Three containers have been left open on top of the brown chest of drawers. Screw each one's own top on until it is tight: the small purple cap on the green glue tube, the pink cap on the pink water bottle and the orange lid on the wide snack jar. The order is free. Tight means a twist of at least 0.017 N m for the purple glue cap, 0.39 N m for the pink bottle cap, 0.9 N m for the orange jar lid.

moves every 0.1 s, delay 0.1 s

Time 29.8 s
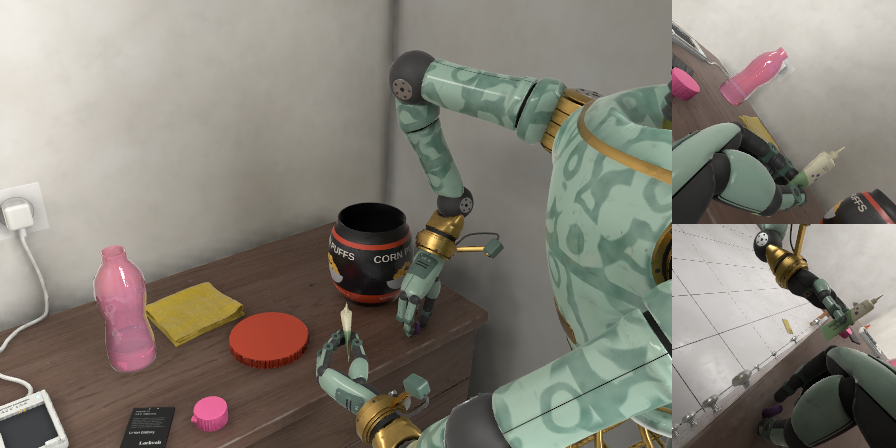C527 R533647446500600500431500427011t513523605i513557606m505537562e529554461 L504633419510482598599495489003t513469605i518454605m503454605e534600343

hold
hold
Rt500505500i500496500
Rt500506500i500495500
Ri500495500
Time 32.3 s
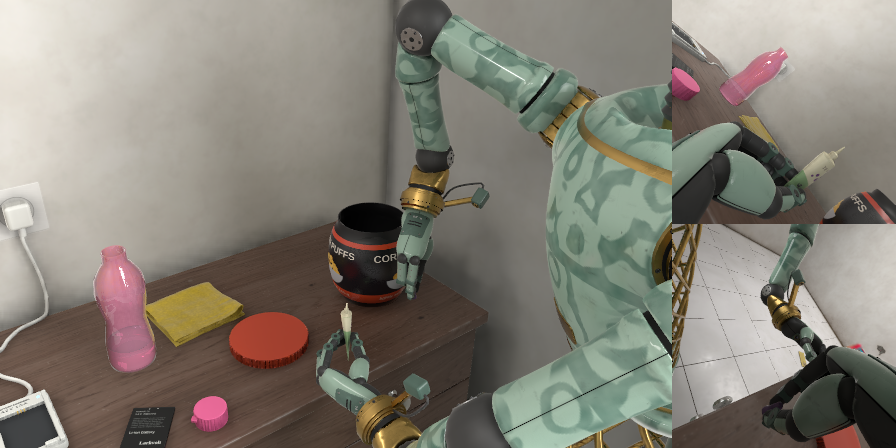C527 R529627443500600500459500409000t513532604i514548606m505537554e530535450 L504633419510482598599495489003t513469605i518454605m503454605e534600343

R489471488500473500500
R487476485500472500500
R485482483500473500500
R482488481500473500500
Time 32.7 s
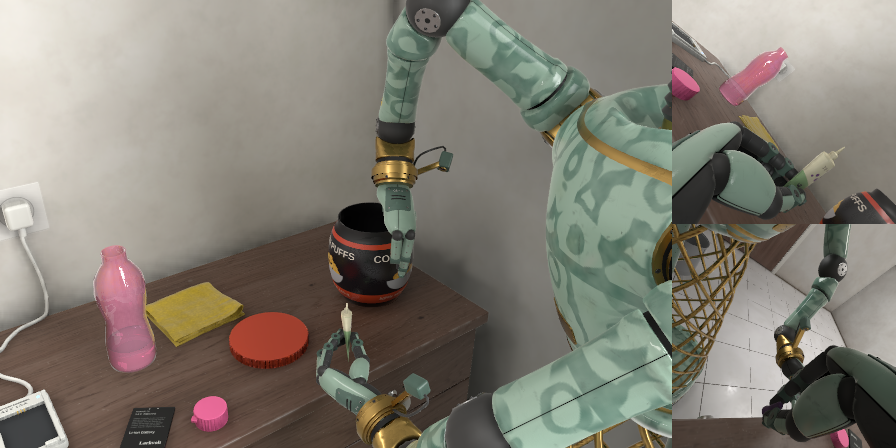C527 R523615437500600500500500400000t513532604i514548606m505537553e531526435 L504633419510482598599495489003t513469605i518454605m503454605e534600343

R480492480500473500500
R478497479499474501500
R477501477499474501500
R478503478500475500500
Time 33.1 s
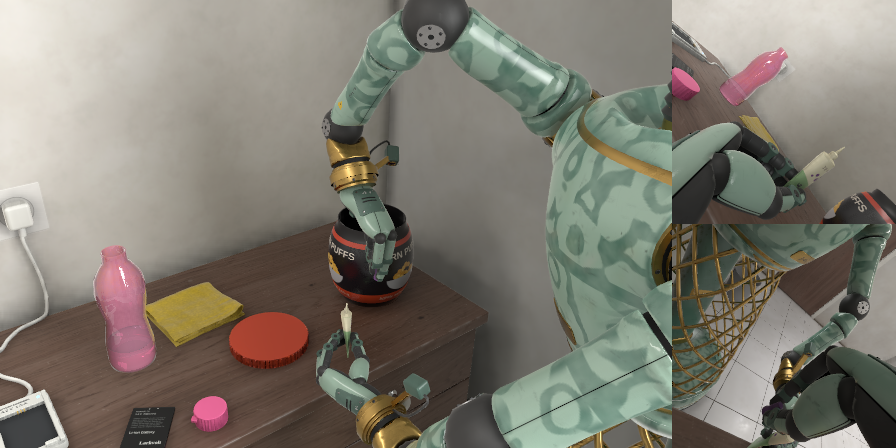C527 R513612428500600500540500408000t513532604i514548606m505537553e529528425 L504633419510482598599495489003t513469605i518454605m503454605e534600343

R481503480500479500500
R486502485499484501500
R491501490499489501500
R497500495
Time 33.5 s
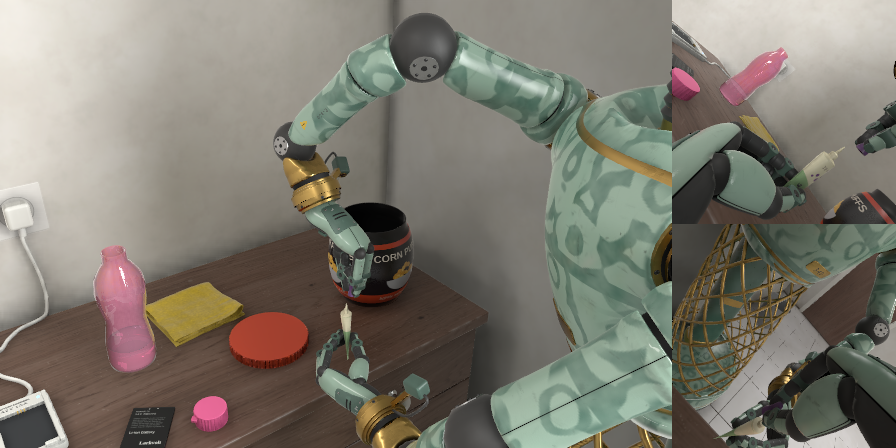C527 R505613421501600500565500424000t513532604i514548606m505537553e526535420 L504633419510482598599495489003t513469605i518454605m503454605e534600343

R500500498500499501500
hold
hold
R500502499499500499500
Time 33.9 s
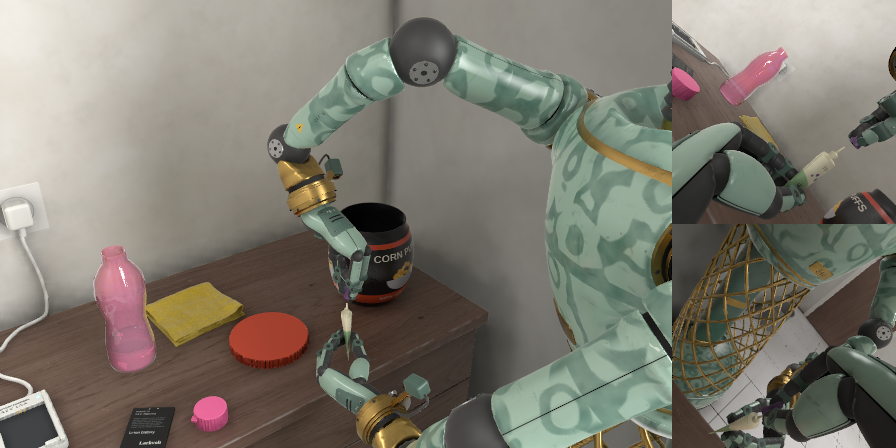C527 R505613420500600500567500426000t513532604i514548606m505537553e526536419 L504633419510482598599495489003t513469605i518454605m503454605e534600343

R499504498498500497500
R500504498
R501502499
R501501499t502509497m500501499
